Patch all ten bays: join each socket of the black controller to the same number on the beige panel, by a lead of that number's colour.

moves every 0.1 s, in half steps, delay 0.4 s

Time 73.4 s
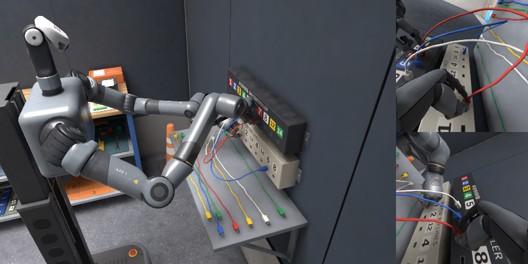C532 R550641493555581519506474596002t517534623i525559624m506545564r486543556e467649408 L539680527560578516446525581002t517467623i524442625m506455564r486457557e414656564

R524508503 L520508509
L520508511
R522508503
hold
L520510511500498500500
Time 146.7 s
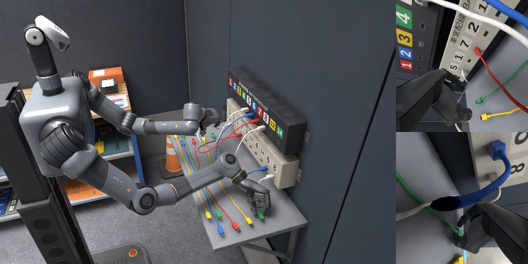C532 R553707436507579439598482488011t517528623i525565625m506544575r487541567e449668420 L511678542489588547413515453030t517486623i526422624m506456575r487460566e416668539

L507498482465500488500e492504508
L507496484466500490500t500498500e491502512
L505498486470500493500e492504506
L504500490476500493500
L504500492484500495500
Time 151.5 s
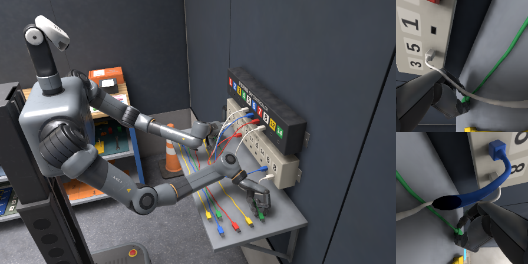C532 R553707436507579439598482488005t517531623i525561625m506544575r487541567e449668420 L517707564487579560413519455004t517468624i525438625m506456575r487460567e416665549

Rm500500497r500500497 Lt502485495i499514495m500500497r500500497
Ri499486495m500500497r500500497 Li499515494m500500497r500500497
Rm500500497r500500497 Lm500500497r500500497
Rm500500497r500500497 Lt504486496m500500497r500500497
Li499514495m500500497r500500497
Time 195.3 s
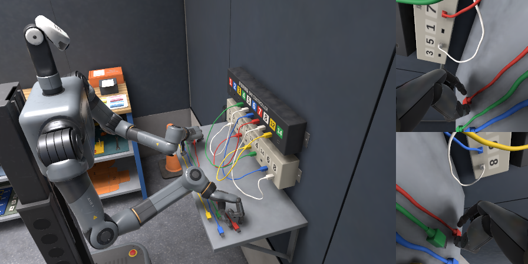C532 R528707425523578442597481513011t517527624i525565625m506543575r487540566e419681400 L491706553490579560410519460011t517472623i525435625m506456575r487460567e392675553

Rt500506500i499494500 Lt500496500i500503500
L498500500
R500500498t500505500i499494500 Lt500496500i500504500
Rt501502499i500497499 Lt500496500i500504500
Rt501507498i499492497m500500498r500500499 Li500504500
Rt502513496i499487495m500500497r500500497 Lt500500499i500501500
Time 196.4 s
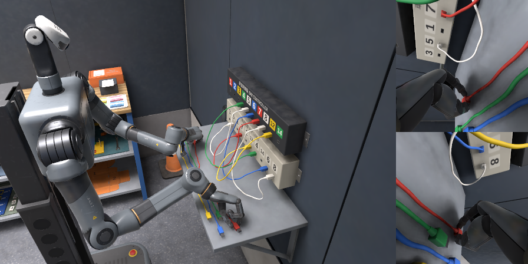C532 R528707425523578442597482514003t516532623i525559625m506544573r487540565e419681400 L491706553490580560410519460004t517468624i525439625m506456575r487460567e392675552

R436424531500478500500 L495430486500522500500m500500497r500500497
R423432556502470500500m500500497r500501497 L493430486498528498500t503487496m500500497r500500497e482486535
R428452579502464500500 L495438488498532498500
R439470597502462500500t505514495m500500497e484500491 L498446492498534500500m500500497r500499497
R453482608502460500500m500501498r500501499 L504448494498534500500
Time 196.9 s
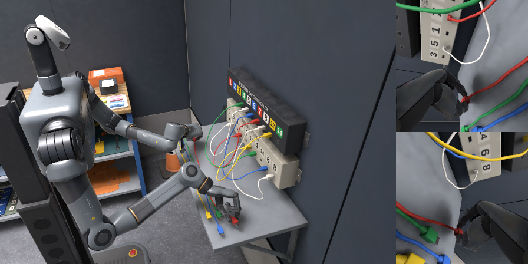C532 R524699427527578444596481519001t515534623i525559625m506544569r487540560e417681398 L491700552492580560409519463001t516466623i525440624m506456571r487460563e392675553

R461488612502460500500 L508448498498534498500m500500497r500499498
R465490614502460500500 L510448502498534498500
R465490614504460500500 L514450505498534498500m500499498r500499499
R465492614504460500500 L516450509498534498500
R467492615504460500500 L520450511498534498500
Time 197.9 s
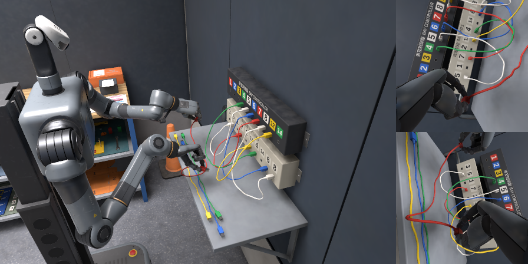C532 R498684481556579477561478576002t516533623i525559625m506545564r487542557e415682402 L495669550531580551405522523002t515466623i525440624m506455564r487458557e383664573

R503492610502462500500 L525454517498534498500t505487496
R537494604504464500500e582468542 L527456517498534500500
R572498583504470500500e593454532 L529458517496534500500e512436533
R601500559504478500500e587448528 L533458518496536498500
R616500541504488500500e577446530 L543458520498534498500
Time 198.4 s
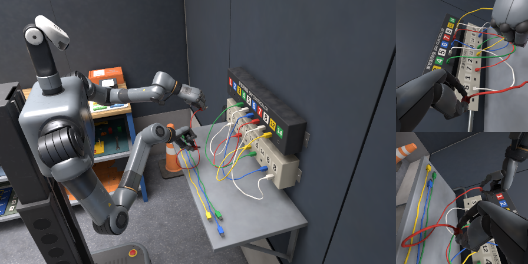C532 R489682512561579501529477593002t516533623i525559625m506545564r487542557e426680412 L501656554547580537418524552002t515466623i525440624m506455564r486458557e383652583

R619500534e573442533 L553460522498530498500
R607500527 L555470521498520500500
R589500520502500500500 L551486516498510500500
R563500513 L540496510
R540498506e521474513 L524498505
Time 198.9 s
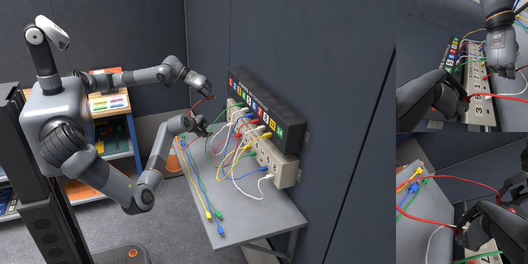C532 R509682534559579517506475597002t516533623i525559625m506545564r487542557e448669422 L511645558557580519439526575002t517466623i525440624m506455564r486458557e387636590

R520498503e516482505 L510500502
Rt503514496m500500499r500501499
hold
hold
hold
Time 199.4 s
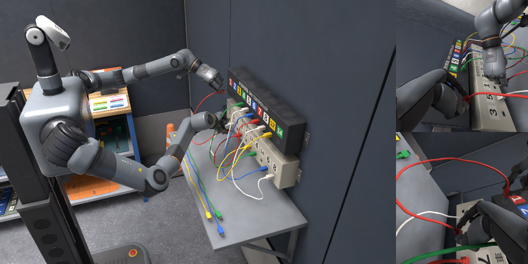C532 R529682540559579518505475597002t516533623i525559625m506545564r487542557e459658430 L523641562559580512447527580002t517466623i525440624m506455564r486458557e399633588

R500498498
hold
hold
hold
R500500500
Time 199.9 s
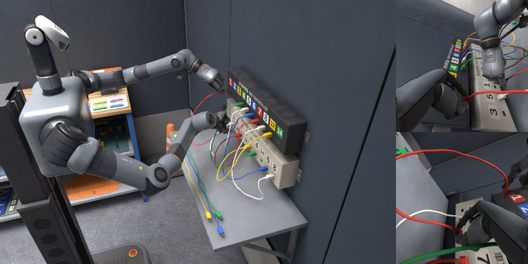C532 R530682540559579518506474596002t515533623i525559625m506545563r486543556e460657430 L523641562559580513447527580002t517466623i525440624m506455564r486458557e400633588

hold
hold
hold
hold
hold
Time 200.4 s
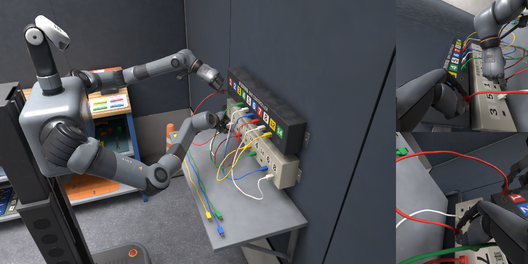C532 R530682540559579518506474596002t515533623i525559625m506545563r486543556e460657430 L523641562559580513447527580002t517466623i525440624m506455564r486458557e400633588

hold
hold
hold
R512498503498506500500 L508498502502504500500
R522494503498512500500e503490518 L518496507504508500500
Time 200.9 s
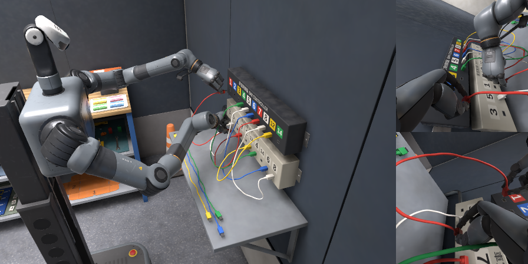C532 R530682540559579518506474596002t515533623i525559625m506545563r486543556e460657430 L523641562559580513447527580002t517466623i525440624m506455564r486458557e400633588

R520494505500510500500e510484510 L520496507504506502500
R514498505e512484505 L514498505
R512500501 L510500500
R508498500 L506498500t503487496
R504500496 L502498504
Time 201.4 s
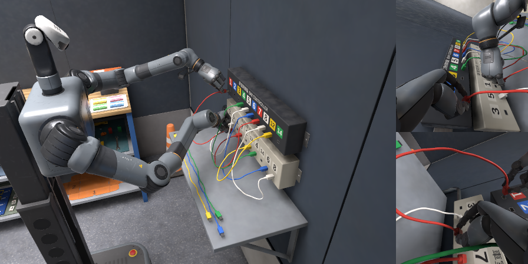C532 R533681540560579514511475596002t515533623i525559625m506545563r486543556e460656432 L526641563559580512449525582002t517466623i525440624m506455564r486458557e402633587

R504500496 L502500508
R502500502 L504502500
R500500510 L506500490
R504500508 L506502494
R506500500 L504502502
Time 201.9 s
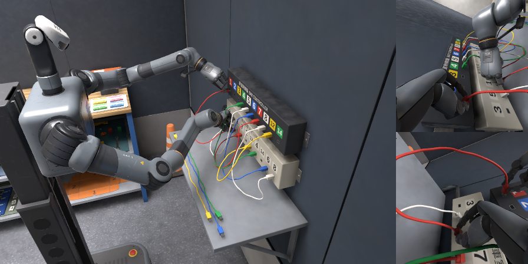C532 R535681540560579514511475596002t515533623i525559625m506545563r486543556e462653433 L528640564559580512450524583002t517466623i525440624m506455564r486458557e405632586

R504500496
hold
hold
L502502502
hold
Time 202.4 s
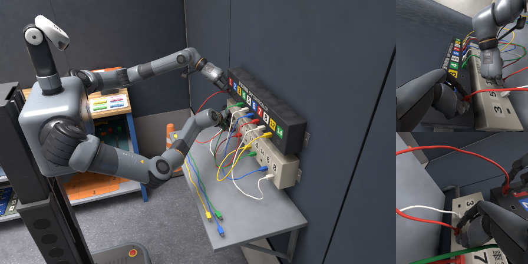C532 R536681541560579514511475596002t515533623i525559625m506545563r486543556e462653434 L528640564559580512449524583002t518466623i525440624m506455564r486458557e405632586

Lt501487496
hold
hold
hold
hold
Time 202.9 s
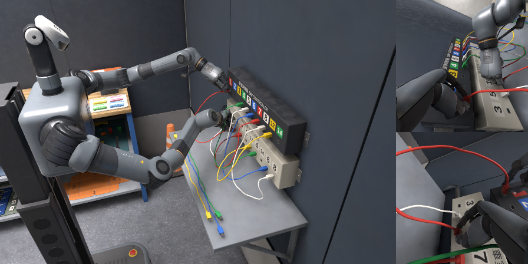C532 R536681541560579514511475596002t515533623i525559625m506545563r486543556e462653434 L528640564559580512449524583002t517466623i525440624m506455564r486458557e405632586

hold
hold
hold
hold
hold
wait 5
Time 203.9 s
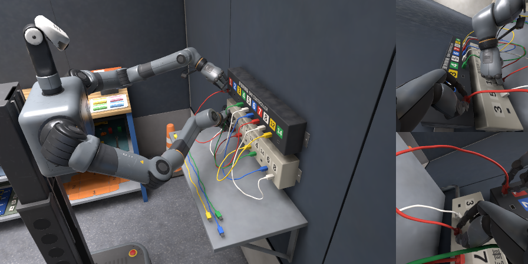C532 R536681541560579514511475596002t515533623i525559625m506545563r486543556e462653434 L528640564559580512449524583002t516466623i525440624m506455564r486458557e405632586

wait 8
R510502500t503517495i498483493 L510502502t503485495i499516494
R516504503t504521493i499480491 L514504503t503481494i498519492
R518504503i498479491 L516504505t503481493
R518506503 L518506507t503480493
R518508503 L520508505t504480493
R518508501 L518508505
R520508501t506522492 L518508507
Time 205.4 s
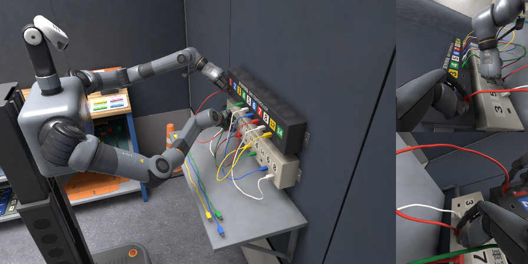C532 R537681541560579514511475596001t514534623i524558624m506545563r486543556e462652435 L529640564559580512449524583002t517466623i525441624m506455564r486458557e406632585

hold
hold
hold
hold
hold
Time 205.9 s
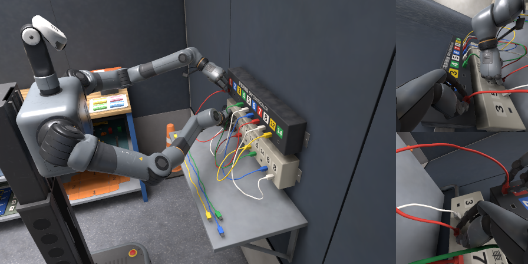C532 R537681542560579514511474596001t513533623i524557624m506545563r486543556e462651436 L530640564559580512450524583002t516466623i525442624m506455564r486458557e408631584

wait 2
R512508499 L512506505t504485495i499514494
R506506496t505516495i499487494m500500503r500499502 L506504500t501495499i499505499
R500504496t504503499i500500499m500500506r500497506 L500504500t500501500i500499500
R496502494498500502500t504494500i501508500m500501508r500499507 L494502498t500501500
R486504493496494510500t504492501i501509501m500500506r500499508 L488504495498496508500t500501500i500498500
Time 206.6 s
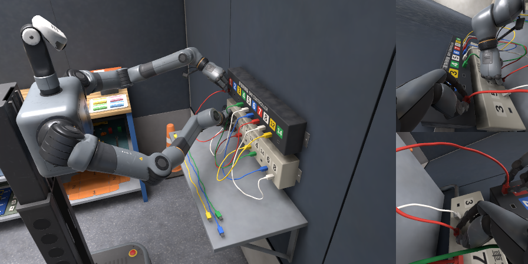C532 R537681542560579514511474596001t513533623i524557624m506545563r486543556e462651436 L530640564559580512450524583002t516466623i525442624m506455564r486458557e408631584

R478506495491488518500t503492501i501508501m500500505 L482504493497494518500t500502500i500498500
R478502499491488518500t500496500i500504500m500499504 L482504493497496518500t500504500i500497500
R484500499495490514500t500499500i500501500 L488502495499496512500m500500501
R492502500498494508500i500499500 L494502500500498506500t501503500i500497500m500501505r500501505
Li500497500m500502507r500502506
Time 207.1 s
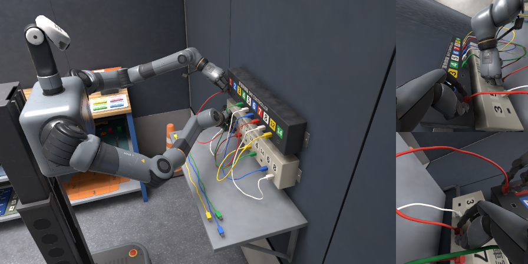C532 R536682541558581513510476597009t517529623i525564624m506545571r487541564e463651434 L529641564557581512448524582005t515469623i525439624m506455564r486458557e406631585

Lm500501507r500502507
Lm500500506r500501505
hold
R500500498 L500500498t500501500r500500502
L502500496m500500501
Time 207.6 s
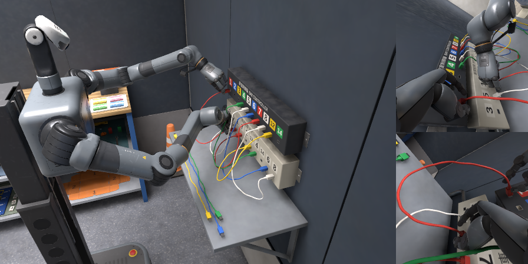C532 R532683540549586514505482598014t517525624i525567625m506544575r487541566e466648433 L526642563548587513444519580011t516473623i525435624m506456568r487459561e407630586

R500500498 L502500496
Li500499501
L500500498
hold
hold
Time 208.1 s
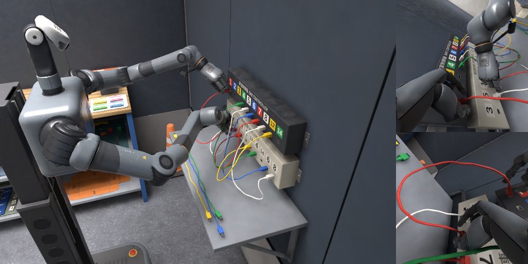C532 R532683540549586514505482598014t517526624i525567625m506544575r487541566e466648433 L526642563548587513444519580012t516474623i525434624m506456574r487460566e407630586

R500498498t500505500i500495500 L500500500t500496501i499506500
hold
Rt499505500i499494500 Lt500495500i499507499
Rt499504500i499494500 L500500500t500494500i499507500
Rt500504500i500494500 Lt500494500i499506500
R502498500t500505500i499494500 Li499506500
R504496500t500505500i499494500 L504498500t500494500i499507500
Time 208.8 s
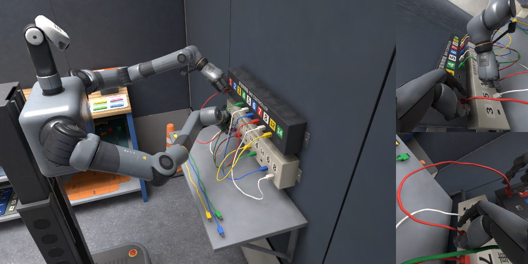C532 R532682540549586514505481598009t517529624i525564625m506544575r487541566e466648432 L526642563548587513444519580008t516471624i525437625m506456575r487460566e407630586

R508496502t500505500i499494500 L508496502t501498499i500504499
R516498505t500501500i500497499 L514498505t501493497i499506497m500500499r500500499
R522502505t500508498i499491497m500500499r500500499 L522500507t501488495i499510495m500500497r500500497
R528504505t501515496i499486495m500500497r500500497 L528502509t501484495i499511495
R536506506t502520494i499485494 L533504512t501485495i499511495m500500497r500500497
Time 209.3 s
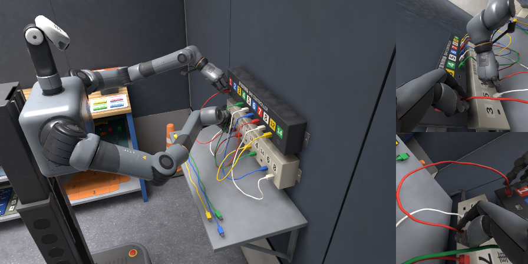C532 R533682540549586514505482598000t517535624i524555626m506544575r487541566e466647432 L526642563548587513444519580000t516465624i524446625m506456575r487460566e407630585

R538508506m500500497r500500497 L537508514m500500497r500500497
R542508508m500500497r500500497 L539508518m500500497r500500497
R542510506i499487494m500500497 L541510518
R542512504t501523493m500500497r500500497 L539512516m500500497r500500497
R536512502 L535512516
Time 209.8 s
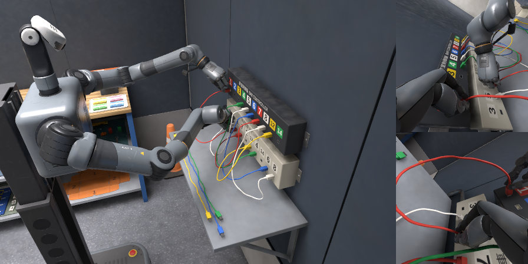C532 R534682541548587514505482598000t517532625i524549625m506544572r487541564e466645436 L528641563548587512444519581000t517465624i524448624m506456571r487460563e411629583

R536514500m500500497r500501497 L535514516
R536512500 L535512516m500500497r500499499
R534510500m500500497r500501498 L531510515
R514506495 L514506509
R495502488 L494504502m500499499r500499499
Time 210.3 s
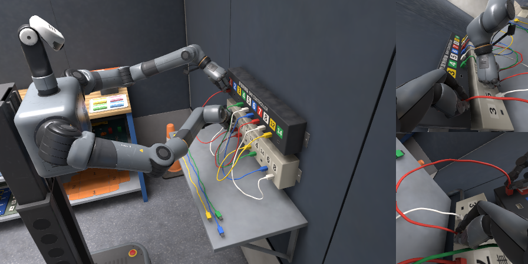C532 R535682542548587514505481598000t518531625i524549624m506544568r487541560e467644438 L529641563548587512444519581000t518466624i524449624m506456567r487460559e413629582

R490500492m500501498r500501499 L490504500
R494498494
R496496498 L496500500
L496500500r500499499
hold
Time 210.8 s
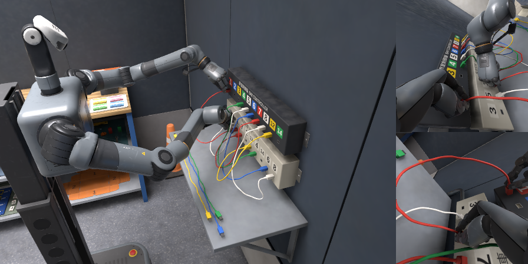C532 R535682541548586514505481598000t516535625i524552625m506544565r487542557e466646434 L529641563548587513444519581000t517466623i524449624m506456564r487459558e410629584

R496496500 L496500500
hold
Rt504516495m500500501 Lt503487496
Rt503510497i499491496m500499503r500499503 Lt503493498i500505498m500500503r500501503
Rt503498499i500504499m500500506r500497506 L498500500t502503500i500494500m500500506r500502507
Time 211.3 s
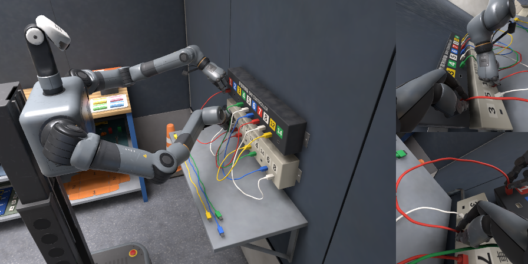C532 R535682540548586514506481598000t514537624i524553626m506545563r486543556e466647434 L528642563548587513444519580000t515464623i524448624m506455564r486457556e409630585

R496498500t503492500i501512500m500498508r500499507 Lt502509501i501488501m500501510r500501507
Rt503491500i501513500m500500509r500499506 Lt502510501i501488501r500501506
R500498498t501492500i501510500m500500506r500500505 Lm500500505r500501505
R502500496t500497500i500504500 L502498496t500503500i500498500
hold
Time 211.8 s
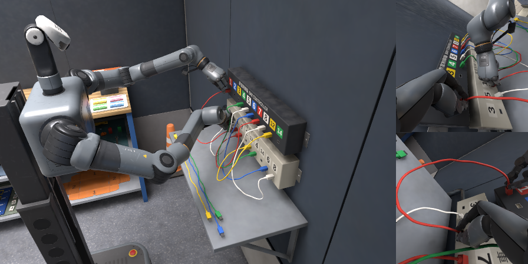C532 R534682541549586513506482598000t514536624i524553625m506544566r487541559e466647434 L528642563548587513444519580000t515464623i524445624m506456567r487459559e408630585

R494500498i500499500 L494498496500500498500
R468494491500500494500i500499500 L470492493502500492500
R439490483503502486500 L441488487505498484500e428504531
R403490473505508476500 L409486478509492472500e386512537
R379490466507518472500 L393492469512484467500e369526526
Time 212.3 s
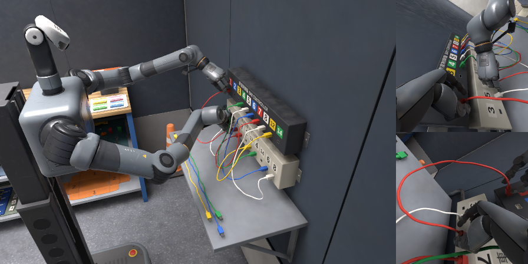C532 R534682540549586514505482598012t517527624i525566625m506544575r487540567e466647433 L528642563548587513444519580011t517473624i525435625m506456575r487460567e408630585

R373492466505530480500 L399508471509472474500e386542507
R380496464500540490500 L417524482505462486500e421558486
R392502453498546498500e434548499 L434538495500454498500e447568474
R409506434500550502500e457530488 L442548503498450504500
R440512409500550504500e451532478 L446554507496450504500
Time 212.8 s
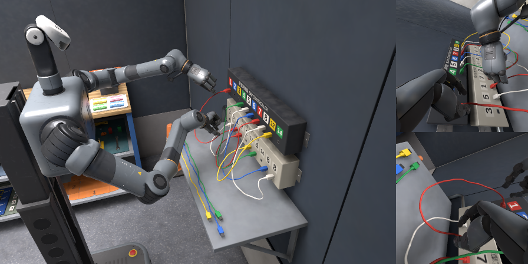C532 R515680535562578513508477597011t517527624i525565625m506544575r487540567e457661422 L511639559562575521443525578011t517473623i525435625m506456575r487460567e386633591

R469516388498550506500e441534471 L447554510496450504500
R498520382498550506500 L449556512498450506500
R516522381498550504500 L451560514498450506500
R526524381496550504500 L453562516498450506500
R528524381496552504500 L453562516498450506500
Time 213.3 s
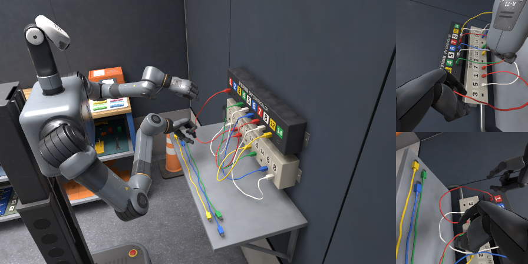C532 R490680518564576488546475585011t517527624i525565625m506544575r487540567e439675418 L491649558551573545418527550011t517473623i525435625m506456575r487460567e371650585

R526522381498550504500e476504467 L453562514498450506500
R524520379498550504500e480502467 L457564514498450506500
R526522377498550504500e477502471 L465570514498450506500
R528524377498550504500e479502475 L473574513498450504500
R530526379498550504500e483500477 L481578511498450504500
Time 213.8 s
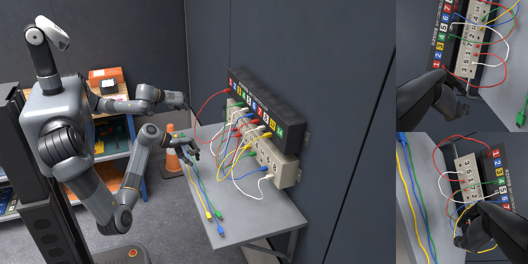C532 R492685485549578461580478556011t517527624i525565625m506544575r487540567e428680408 L477664562524577560403524507011t517473623i525435625m506456575r487460567e367662575

R531530387498546502500e487498479 L492580510500454504500
R530536409498534502500 L502574506500464504500
R529538437498522502500 L506564504500474502500
R521532469498514502500 L506548504500484502500
R514522493 L504530502498492502500
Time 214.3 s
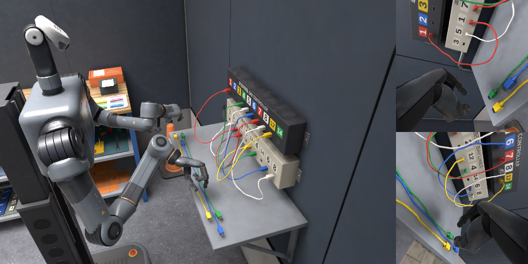C532 R498691452524579444597481515011t517527624i525565625m506544575r487540567e422680400 L467683566492579561410520462011t517473623i525435625m506456575r487460567e370671564

R506510502500502500500
L500502500
hold
R500500500 L500500500
hold
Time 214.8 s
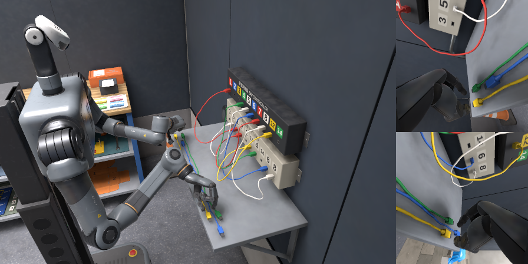C532 R504699437511579439598482495011t517527624i525565625m506544575r487540567e421680398 L467699567477579557420518443011t517473623i525435625m506456575r487460567e375676557

hold
L500500502
L500500504
hold
hold
R500502500 L498502500
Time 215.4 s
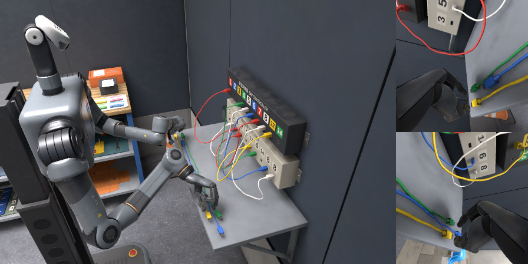C532 R505699438511579439598482495011t517527624i525565625m506544575r487540567e421680398 L467699567477579557420518443011t517473623i525435625m506456575r487460567e375676557

R498512500498498498500 L496512500502504498500
R496524500498496496500 L496522500502508498500
R496528500 L496528500e488496509
R498528500 L498528500
R500522500 L500522500500502500500
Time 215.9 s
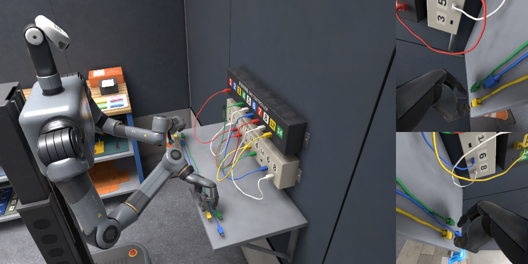C532 R505700438512579439598482495011t517527624i525565625m506544575r487540567e421680398 L467699568477579557420518443011t517473623i525435625m506456575r487460567e375676557

R502514500 L500514498
R500508500 L500506500
hold
hold
hold
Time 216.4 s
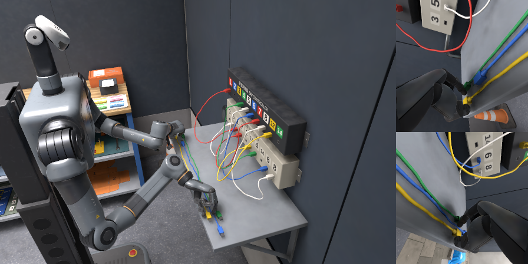C532 R504706438514578439598480497011t517527624i525565625m506544575r487540567e419680397 L467706568480579559417519447011t517473623i525435625m506456575r487460567e372675558

R500498500
Rt501500500
hold
R500498500
hold
hold
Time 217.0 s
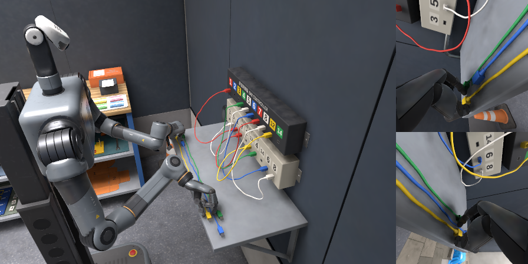C532 R504707438514578439598481497010t516528624i525565625m506544575r487540567e419680397 L467707568480579559417519447011t517473623i525435625m506456575r487460567e372675558

Rt500503500i500497500 Lt500497500i500503500
R502502500t500505500i500495500 L500502502t500495500i500505500
Rt500505500i500495500 Lt500495500i500506500
Rt500505500i500494500 Lt500495500i500506500
Rt500503499i500496499 Lt500500499i500502500
Rt500509498i499490497m500500498r500500498 Lt501494498i500506497m500500499r500500499
Rt502516495i499484494m500500497r500500497 Lt501489496i499512495m500500497r500500497
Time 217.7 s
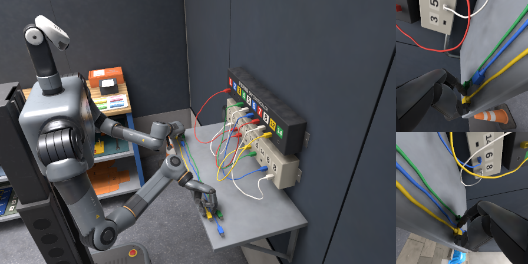C532 R504707438514578439598480497006t517531624i525562625m506544575r487540567e419680397 L467707568480579559417519447006t517470624i525438625m506456575r487460567e372675558

R498496500t502517495i499483494m500500497 L500496498t502485496i499514494
R496472502500496500500m500500497r500500497 L498474494500502500500m500500497r500500497
R492440506500492500500m500500497r500500497e508494490 L499450486500506500500m500500497r500500497
R485408513500482500500m500500497r500500497e511492482 L497434470500518500500m500500497r500500497
R483390525500472500500m500500497r500500497e515490483 L498426454498532498500m500500497r500500497
